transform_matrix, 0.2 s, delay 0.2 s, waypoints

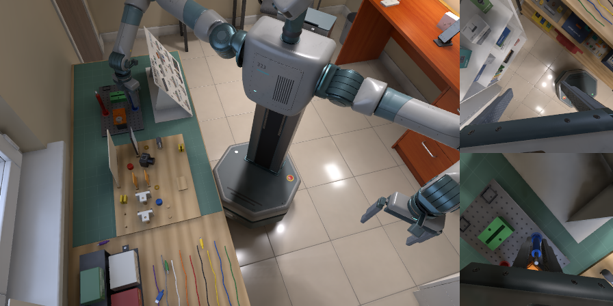R 263 -649 819, 0 0 -100, 10 99 0, 27. L 433 532 1089, 0 0 -100, 0 -100 0, 128. Base. Camera 930 214 1928, -49 -23 -84, -48 87 5
right matrix: -0.995 0.105 -0.001 0.263 0.105 0.995 -0.001 -0.649 0.001 -0.001 -1.000 0.819; gripper: 0.027
left matrix: 1.000 0.000 -0.002 0.433 0.000 -1.000 0.000 0.532 -0.002 0.000 -1.000 1.089; gripper: 0.128
base: 0.000 0.000 0.000

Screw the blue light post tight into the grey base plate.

right matrix: -0.510 0.860 -0.004 0.263 0.860 0.510 0.000 -0.649 0.002 -0.003 -1.000 0.820; gripper: 0.011
left matrix: 1.000 0.001 -0.001 0.433 0.001 -1.000 -0.001 0.532 -0.001 0.001 -1.000 1.089
